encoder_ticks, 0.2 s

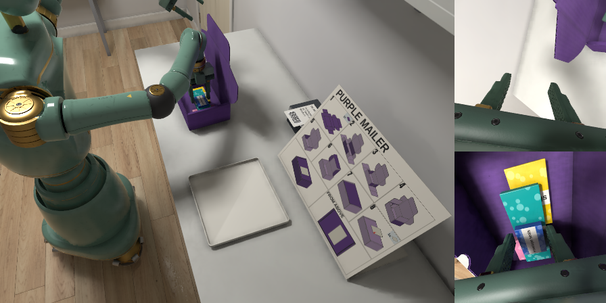R joints 97 4 -85 66 121 -126 13, 575 -32 45, 0 -19 -98, 100 5 -1, 50. L joints 140 51 -119 111 86 -54 -8, 636 211 249, 75 -22 -63, -65 -4 -76, 60. Torso joints 224. Base. Camera 393 -888 828, 20 59 -79, 95 -32 0
3147,2092,1080,2801,3428,616,2193,50,3646,2628,696,3308,3024,1434,1957,60,224,0,0,2048

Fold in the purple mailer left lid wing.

3200,2128,1098,2837,3503,591,2210,85,3646,2627,696,3307,3023,1433,1957,60,224,0,0,2048
